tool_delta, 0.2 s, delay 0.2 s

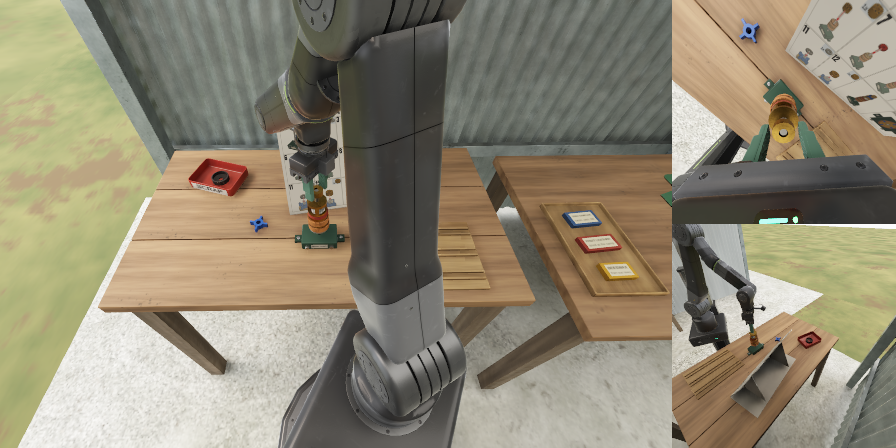R -46 522 527, 0 100 0, 59 0 80, 40. Base. Head 26 51. Camera 1544, 0 78 63, 100 0 0

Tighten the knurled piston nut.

R500499500500500392500 B500500500
